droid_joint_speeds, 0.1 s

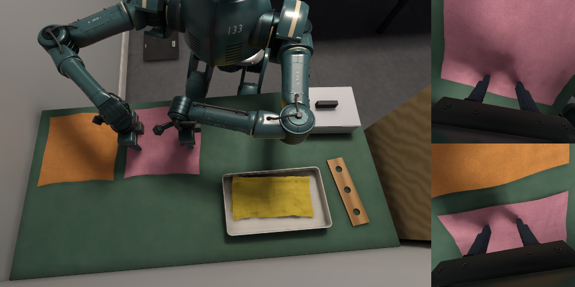R joints 93 48 -94 108 -89 88 -50, 441 -196 22, 0 0 -100, -94 -34 0, 55. L joints 93 13 -94 102 92 -86 20, 385 -21 20, 0 0 -100, -93 -36 0, 55. Torso joints 256. Base. Camera 652 161 798, -33 -11 -94, -27 96 -1

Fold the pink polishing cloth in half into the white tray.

[-0.03, 0.00, -0.01, 0.00, -0.03, -0.03, 0.00, 0.50, -0.03, 0.00, -0.02, 0.00, -0.03, 0.02, 0.00, 0.50, 0.000, 0.000, 0.000, 0.00]
